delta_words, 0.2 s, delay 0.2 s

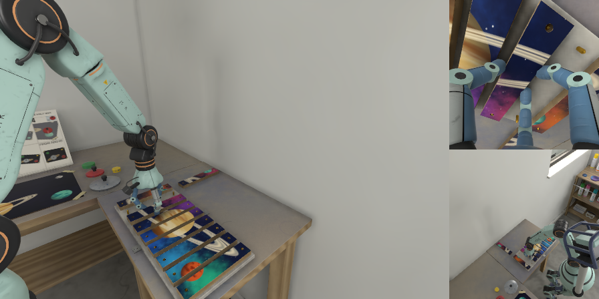R -251 454 627, 1 100 -2, -65 2 76, 42, tips 0 -36 147, 20 15 145, -21 16 145. Base. Camera 485, 0 37 93, 100 1 0

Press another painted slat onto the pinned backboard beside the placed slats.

R right 1 down 7 near 1 tipaway 0 close 15t500510497i496494498m504495498
